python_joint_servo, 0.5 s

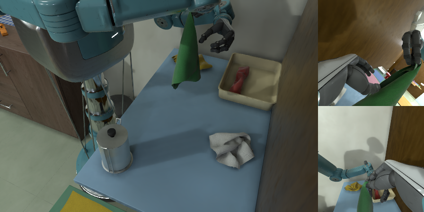R joints 94 5 -84 58 142 -67 -20, 426 121 1282, -59 29 -75, 26 95 16, 0, tips 13 46 124, 22 50 126, 4 48 126. L joints 17 24 4 97 97 -71 21, 460 167 1169, -21 -96 -17, -98 22 -1, 35, tips 15 -22 125, 21 -71 125, 4 -72 125. Torso joints 459. Base. Camera 791 -495 1582, -45 55 -70, 77 63 0
right.servo_j([1.639, 0.087, -1.463, 1.005, 2.474, -1.174, -0.349])
right.gripper.move(0.000)
right.move_thumb(0.013, 0.046, 0.124)
right.move_index(0.022, 0.050, 0.126)
right.move_middle(0.004, 0.048, 0.126)
left.servo_j([0.304, 0.413, 0.068, 1.689, 1.685, -1.243, 0.367])
left.gripper.move(0.035)
left.move_thumb(0.015, -0.022, 0.125)
left.move_index(0.021, -0.071, 0.125)
left.move_middle(0.004, -0.072, 0.125)
torso.move(0.459)
base.move(0.000, 0.000, 0.000)

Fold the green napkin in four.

right.move_thumb(0.018, 0.073, 0.112)
right.move_index(0.019, 0.030, 0.115)
right.move_middle(0.005, 0.038, 0.120)
left.servo_j([0.312, 0.378, 0.018, 1.740, 1.625, -1.196, 0.423])
left.move_index(0.021, -0.072, 0.126)
left.move_middle(0.004, -0.072, 0.126)
